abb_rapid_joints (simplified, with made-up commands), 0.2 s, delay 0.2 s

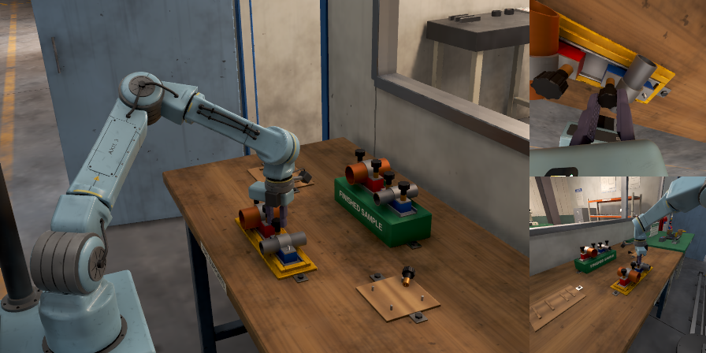R joints -57 56 -69 104 37 77 87, 547 131 88, 0 0 -100, 61 -79 0, 24. Torso joints 531. Base. Camera 99 -1048 774, 30 86 -41, 93 -35 -6
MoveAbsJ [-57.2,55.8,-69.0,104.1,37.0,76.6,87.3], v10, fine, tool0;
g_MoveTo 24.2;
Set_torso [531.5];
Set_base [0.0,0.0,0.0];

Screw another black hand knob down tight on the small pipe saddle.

MoveAbsJ [-60.8,63.3,-79.6,105.9,40.5,87.8,119.2], v300, fine, tool0;
g_MoveTo 14.6;
